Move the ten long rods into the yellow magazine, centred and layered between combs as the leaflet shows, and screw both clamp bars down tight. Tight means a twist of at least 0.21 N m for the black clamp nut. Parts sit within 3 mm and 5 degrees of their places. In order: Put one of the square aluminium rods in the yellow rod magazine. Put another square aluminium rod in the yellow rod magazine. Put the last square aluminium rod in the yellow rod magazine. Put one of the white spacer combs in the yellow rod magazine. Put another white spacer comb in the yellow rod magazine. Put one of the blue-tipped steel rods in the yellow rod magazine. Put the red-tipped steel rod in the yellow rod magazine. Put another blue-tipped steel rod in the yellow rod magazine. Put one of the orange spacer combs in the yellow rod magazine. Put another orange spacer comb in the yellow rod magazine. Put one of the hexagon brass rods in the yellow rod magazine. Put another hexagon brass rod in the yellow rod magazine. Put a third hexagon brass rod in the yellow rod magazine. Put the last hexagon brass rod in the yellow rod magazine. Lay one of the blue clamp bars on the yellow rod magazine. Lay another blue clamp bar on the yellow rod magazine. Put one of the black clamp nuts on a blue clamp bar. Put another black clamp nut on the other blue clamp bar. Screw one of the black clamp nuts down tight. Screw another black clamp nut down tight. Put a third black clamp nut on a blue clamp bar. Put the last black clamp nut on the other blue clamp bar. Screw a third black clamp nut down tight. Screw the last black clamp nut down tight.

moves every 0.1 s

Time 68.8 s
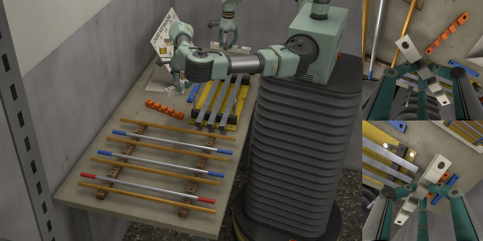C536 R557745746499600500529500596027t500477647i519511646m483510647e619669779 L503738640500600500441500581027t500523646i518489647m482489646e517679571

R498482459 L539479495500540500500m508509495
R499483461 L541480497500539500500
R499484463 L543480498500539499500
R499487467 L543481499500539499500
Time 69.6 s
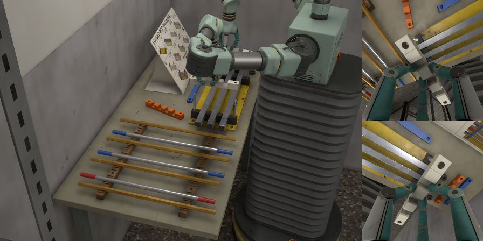C536 R556739724500600500529500596027t500477647i519511646m483510647e606665772 L530734638500600500526500597027t500523647i517489647m482489646e519672569

R500508495 L507529500
R501505498 L502520500
R501503499 L501512500
R502501500
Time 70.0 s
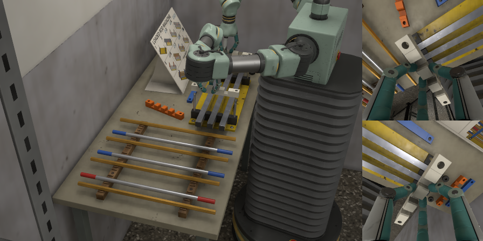C536 R555742723500600500529500596027t500477647i519511646m483510647e605666771 L530742638501600500528500596027t500523647i517489646m482489646e518677569

hold
hold
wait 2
Li493510495
Ri494492496m507490495 L502499500
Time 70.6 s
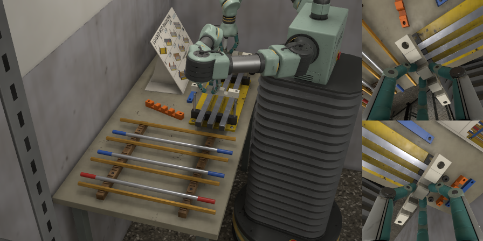C536 R556742723500600500529500596027t500477647i519511646m483510647e605667771 L530742638501600500528500596027t500523647i518489646m482489646e518678569

R502498501
L502499501
hold
hold
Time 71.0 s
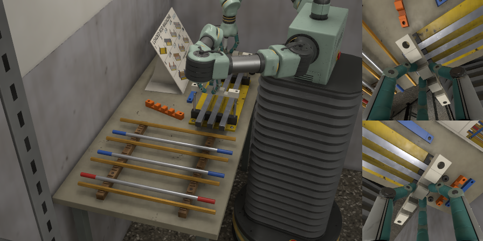C536 R556742724500600500529500596027t500477647i519511646m483510647e605667772 L531742639501600500528500596027t500523647i518490646m482489646e518678570

hold
R501502499500499499500 L501502500500499500500
R501505499500497498500 L501505501i493509496m507509495
R501507499 L501507501499499499500
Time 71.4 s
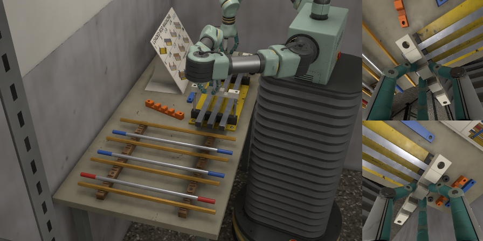C536 R556743723501600500527500596027t500477647i519511646m483510647e605667771 L530743639501600500528500596027t500524647i518490646m482489646e518678570

R501507499 L501507500
R502507499500500499500 L501506500
R502507500 L501506500
R502505500i495491497m506490496 L501505500
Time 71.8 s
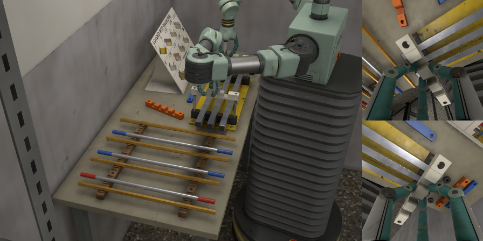C536 R556746723502600500526500596027t500477647i519511646m483510647e604669771 L530746639502600499527500596027t500524647i518490646m482489646e517680571

R501504500 L501504499
R501502499
hold
R502499500 L502499500
hold
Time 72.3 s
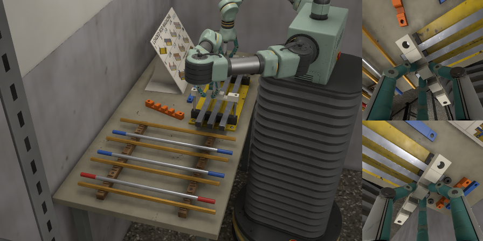C536 R556748723502600500526500596028t500476647i519511646m483510647e603670771 L530748639501600499527500596027t500524647i518490646m482489646e517681571

hold
R501505500 L501505500
R501512500 L502511500501500501500
R502518500 L502518500
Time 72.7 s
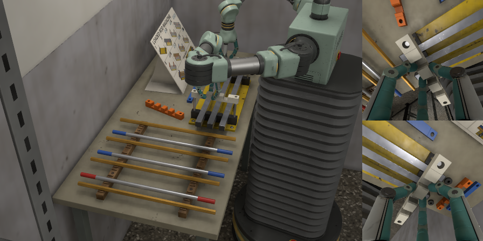C536 R556751723502600500526500596028t500476647i519511646m483510647e603671771 L531750639501600500527500596027t500524647i518490646m482489646e517682571

R501520500 L501520500
R502526500 L501527500
R501532500 L501531500
R501531500 L502531499
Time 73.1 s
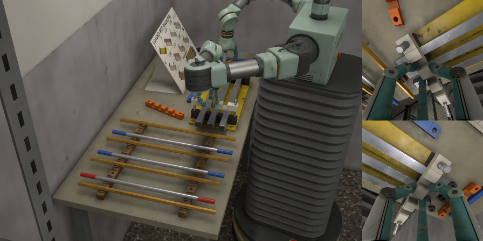C536 R556761723503600500526500596028t500476647i519511646m483510647e602678771 L531761639501600500527500596027t500524647i518490647m482489646e517688571

R501525500 L501525499
R501516499t500512495 L501517500
R502510499 L502510500
L502504500
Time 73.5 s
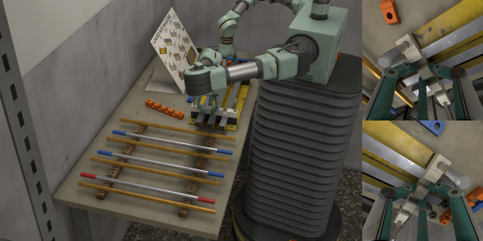C536 R556768723502600500526500596028t500476647i519511646m483510647e600683771 L531768639501600500527500596027t500524647i518490647m482489646e517693572

R502501500
hold
Li494509496m506509496
hold
Rt500509497i496494498m505493497 L501499500500501500500t500492497i495506497m505507497
Rt500503499i499498499m502498499 Lt500497499i498502499m502502499
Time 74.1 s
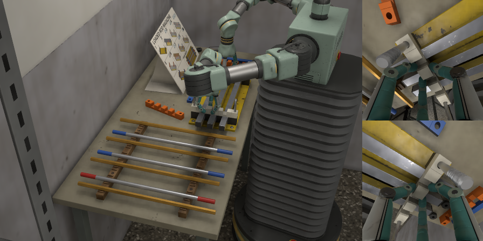C536 R556768723502600500526500596028t500476647i519511646m483510647e600683771 L531768639501600500528500596028t500524647i518490647m482489646e517693572

Rt500499500i501500500m499500500 Lt500501500i501500500m499500500
Rt500498500i502501500m498501500 Lt500502500i502499500m498499500
Rt500497500i503502500m497502500 Lt500503500i503498500m497498500
Rt500496500i504502500m496502500 Lt500504500i504498500m496498500
Rt500493499i506504500m492505500 Lt500506500i508496500m494496500
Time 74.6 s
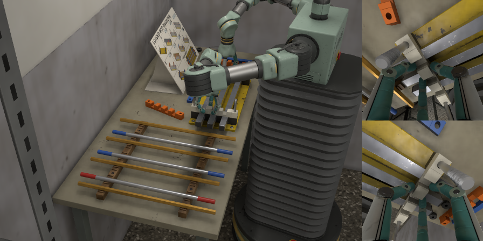C536 R556768723502600500526500596035t500472647i522512646m480511647e600683771 L531768639501600500528500596035t500528647i521488647m479488646e517693572

Rt500496499 Lt500504500i506497500m495497500
Lm496498500
Rt500501500
R501497500 L501497500
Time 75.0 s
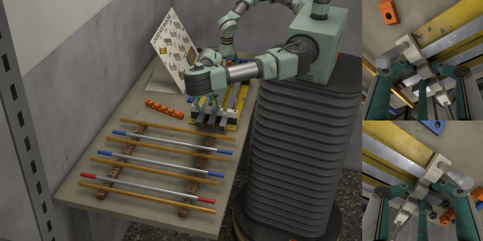C536 R556768723502600500526500596047t500468646i527515646m473516647e600683771 L531768639501600500528500596046t500531647i527485647m473485646e517693572

R501488500 L501488500
R502476501501501500500 L499477498t500495500i496502500m503502500
R510463506501504501500 L490470487m504502500
R521455512500507501500 L479471473
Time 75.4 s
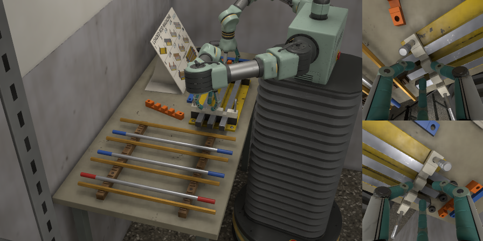C536 R558759725502600500529499596046t500469647i527516646m473516647e602678772 L528760637500600500528500596039t500527647i524486647m476486646e517689570

R534454522500512501500 L467481459t500496499i496502499m504502499
R545457529500515500500 L459491451t500499500i499500500m501501500
R550460533500518500500 L455499446
R551461534500518500500 L453500445
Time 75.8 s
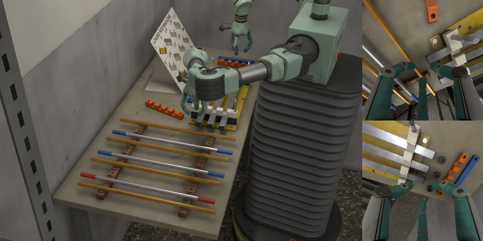C536 R574743735500600500547500588046t500469647i527516646m473516647e622670780 L513757619501600501528499596035t500526647i522487647m477487646e525685553

R551461534500518500500e569484514 L453500445500501501500
R550462534501518500500e569489510 L454501446
R546465530501517500500e564494506 L458503450499501501500
R541469527500515500500 L464506457
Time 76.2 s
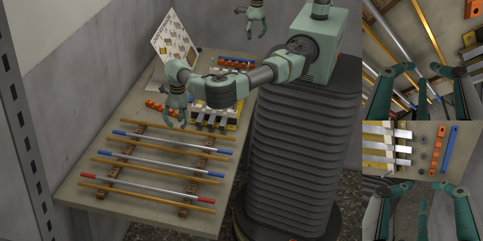C536 R591730747499600501565500576046t500469647i527516646m473516647e648666784 L496758600501600501529499596036t500526647i522487647m477487646e533685541

R532476521500511499500 L474512470
R523482516500508499500 L485517482
R514489510501505499500 L494515492
R509493506 L499511497
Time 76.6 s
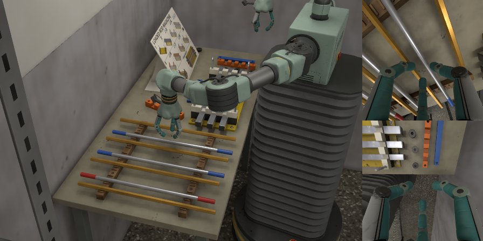C536 R599724752499600500572500569046t500469647i527516646m473516647e662667784 L490764593500600500529500596036t500526647i522487647m477487646e534687540

R505496502500502499500
L501501500
hold
R501499500 L501499500
hold
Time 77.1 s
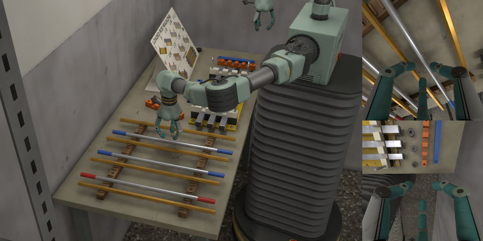C536 R600723753500600500573500568046t500469647i527516646m473516647e662668784 L490765593500600500529500596036t500526647i522487647m477487646e533688540

L501501500
L502509500
L502518500
L501524500
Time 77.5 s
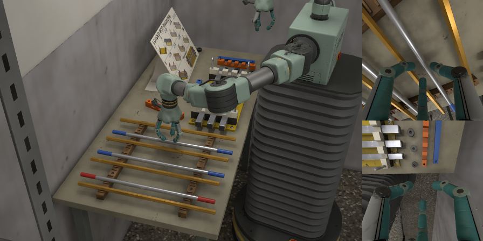C536 R600723753500600500573500568046t500469647i527516646m473516647e662668784 L490770593500600500529500596036t500526647i522487647m477487646e533689541

L501523499500499501500
L501517500
L501510500
L501504500
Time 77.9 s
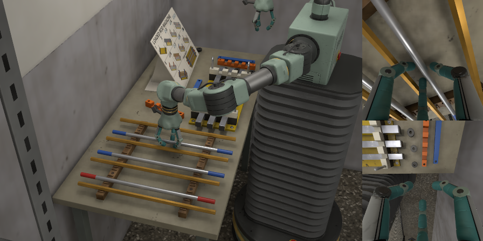C536 R600723753500600500573500568046t500469647i527516646m473516647e662668784 L490776593499600500528500596036t500526647i522487647m477487646e532692542

hold
L501499500
Lt500495500i497502500m503501500
Li496503500m504502500
Lt500494500i496503500
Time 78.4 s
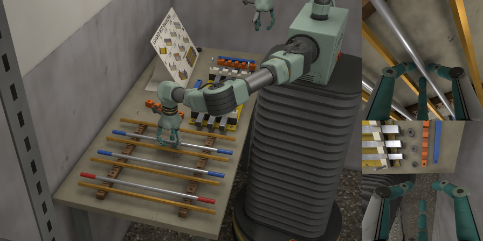C536 R600723753500600500573500568046t500469647i527516646m473516647e662667784 L490776593499600500528500596029t500521647i520489647m480488646e532692542

Lt500495500i496503500m504502500
Lt500495500i496503500m504502500
Lt500500499i495502500m504502500
Li495503500m504502500
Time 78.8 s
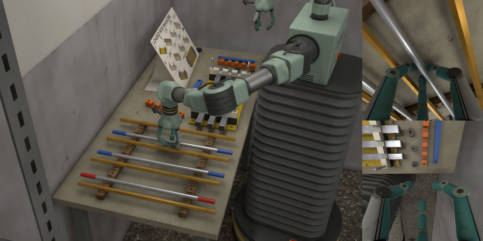C536 R600723753500600500573500568046t500469647i527516646m473516647e662668784 L490776593499600500528500596022t500520647i515491647m484490647e532692542

Li495503499m504503500
Li495504499m504503500
Li495504499m504503500
Li495504500m505503500
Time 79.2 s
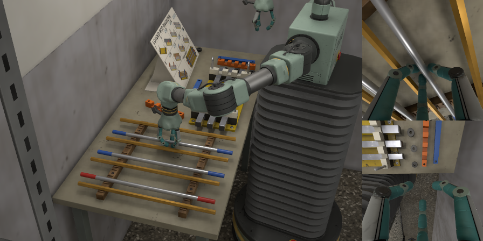C536 R600723753500600500573500568046t500469647i527516646m473516647e662668784 L490776593499600500528500596017t500521647i512492647m487492647e532692542

Li495504499m505504499
Li494504499m506504499
Lt500499500i493505499m506504499
Lm506504499
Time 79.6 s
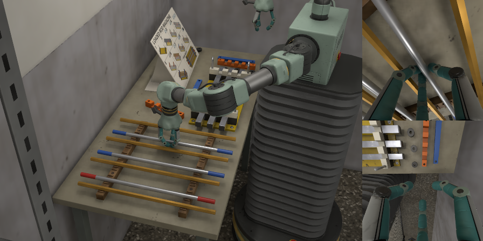C536 R599723753500600500573500568046t500469647i527516646m473516647e662668784 L490776593499600500528500596011t500522647i507494648m492494648e532692542

Lt500495498i492506495m507505496
Lt500483492i480513484m519513485
Lt500473485i470519471m530518472
L501495500t500470482i467520466m532519468
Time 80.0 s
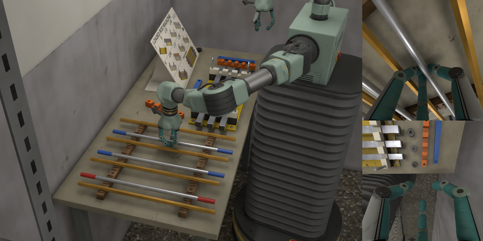C536 R599723753500600500573500568046t500469647i527516646m473516647e662668784 L490777593500600500528500596005t500520646i505497646m495496646e532692542

L501484500m532519469
L502471502500501500500i468519468
L507460512501506500500
L513453523500511500500
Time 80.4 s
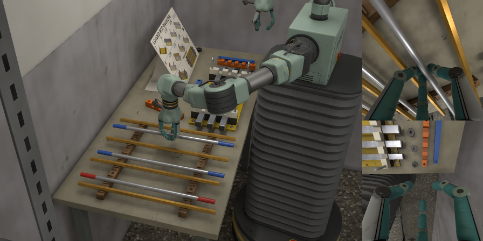C536 R599723753500600500573500568046t500469647i527516646m473516647e663668784 L491768595500600500532500595005t500520646i504497646m495497645e533690541

L518457534500516500500
L521464540500520500500
L523471543500522500500e484486523
L523473544500522500500e483485526
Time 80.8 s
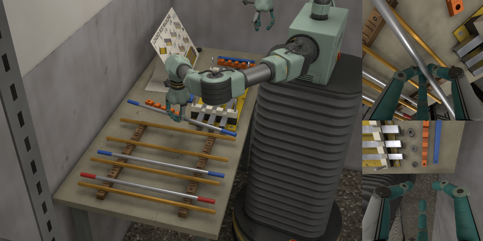C536 R599723753500600500573500568046t500469647i527516646m473516647e662667784 L499756609499600500555501584004t500520646i504497646m495497645e529684546

L523473544500521500500e483485527
L524473543500521499500e483485530
L523472543501522499500e484483532
L523472543501522500500
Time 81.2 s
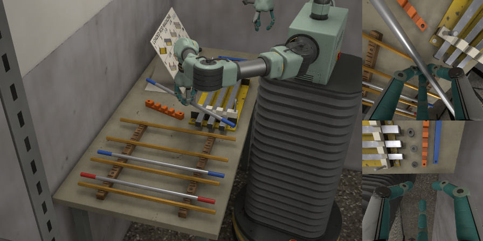C536 R599723753500600500573500568046t500469647i527516646m473516647e663667784 L507747626500600500576500565004t500519646i504497646m495497645e524679556

L523473543501522500500
L523473543500521500500
L523473543500521499500
L523473543500521499500
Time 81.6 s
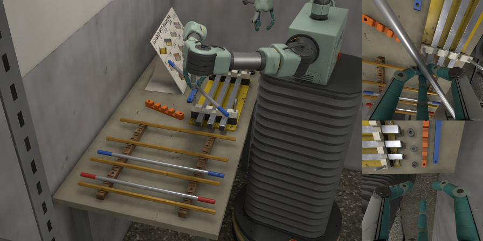C536 R599723753500600500573500568046t500469647i527516646m473516647e663668784 L515739642500600500591500542004t500520646i504497646m495497645e519672570

L523473543501522500500
L523473543501522500500
L523473542500522500500
L523472542500521500500
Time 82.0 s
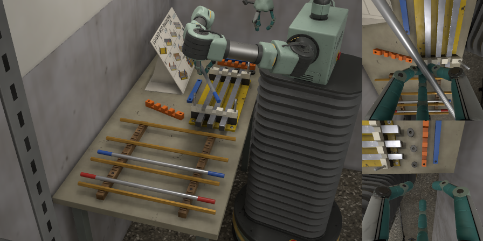C536 R600723753500600500573500568046t500469647i527516646m473516647e663668784 L523730658500600500599501515004t500519646i504497646m495497645e516666586

L523473542500521500500
L523474543501521500500
L523480542501522499500
L522489541501521499500
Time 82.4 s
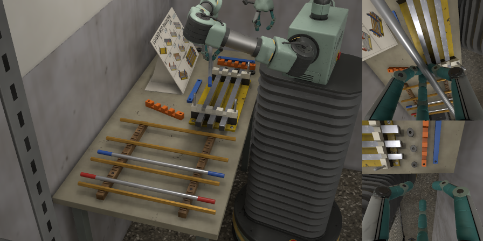C536 R600724753500600500573500568046t500469647i527516646m473516647e663668784 L532722674500600500599500488004t500519646i504497646m495497645e517659603

L519510535500518499500
L515532527500514500500
L509550514500509500500
L504557504
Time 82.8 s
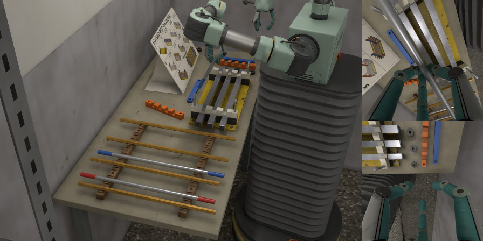C536 R600724753500600500573500568046t500469647i527516646m473516647e662667784 L536735684500600500596500471004t500519646i505497646m495497645e518664616

L501557498m531518470
L501554497
L501543498
L502532499
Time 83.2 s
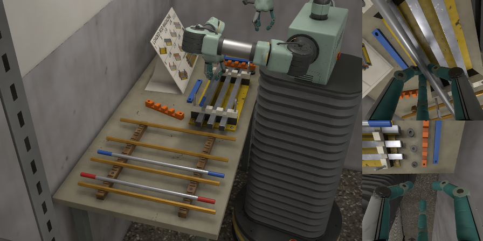C536 R600724753500600500573500568046t500469647i527516646m473516647e663668784 L536755683500600500596500471004t500519646i504497646m495497645e516678618

L501518499
L501509499
L500502498
hold
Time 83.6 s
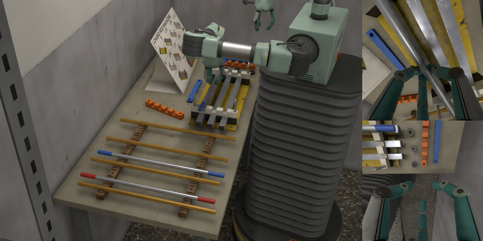C536 R600724753500600500573500568046t500469647i527516646m473516647e663668784 L536760684500600500596500471004t500519646i505497646m495497645e515682619

L501497498
hold
hold
hold
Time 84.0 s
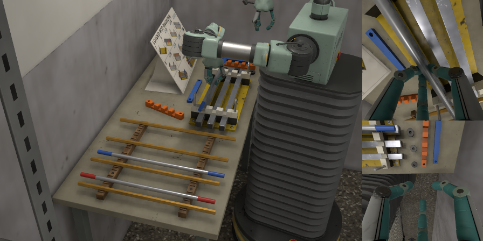C536 R600724753500600500573500568046t500469647i527516646m473516647e663668784 L537760683500600500596500471004t500519646i505497646m495497645e515682619

hold
L500496498
hold
hold
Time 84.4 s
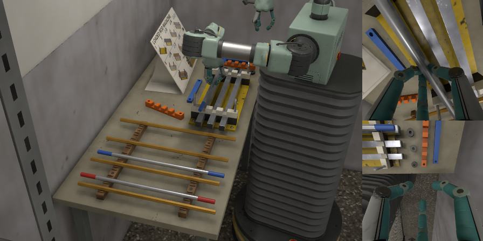C536 R600724753500600500573500568046t500469647i527516646m473516647e663668784 L536760683500600500596500471004t500519646i505497646m495497645e515682619

L501496498
hold
hold
L500503498502499499500
L498509498503499499500
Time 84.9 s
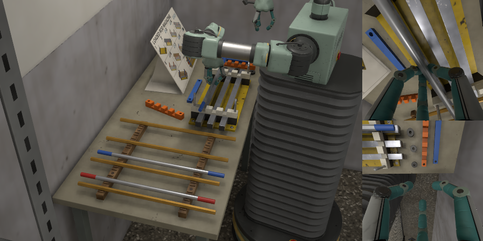C536 R600724753500600500573500568046t500469647i527516646m473516647e663668784 L536760683500600501596500472004t500519646i505497646m495497645e515682618

L498512498
L499510499
L500509499501500500500
L502510499
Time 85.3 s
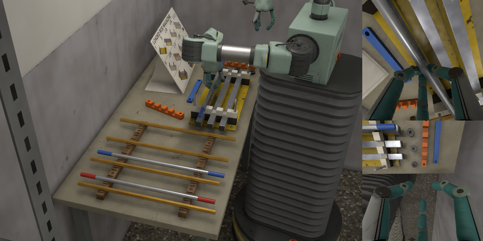C536 R600724753500600500573500568046t500469647i527516646m473516647e663668784 L536766683501600503596500472004t500519646i504497646m495497645e515687617

L501508498
L501505499
hold
hold
